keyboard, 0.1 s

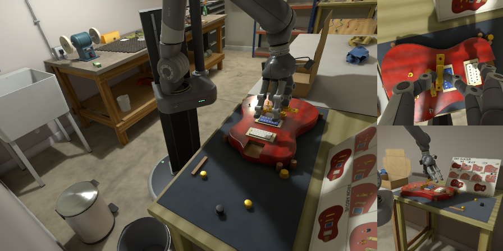R 291 403 650, 13 98 -17, -76 -1 -65, 13, tips 0 -19 176, 30 96 176, 0 17 178, -30 107 171. Base. Camera 1386, -7 58 81, 99 11 0

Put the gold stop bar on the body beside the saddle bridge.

> d7 f1 w22 i1 q3 j2 x13
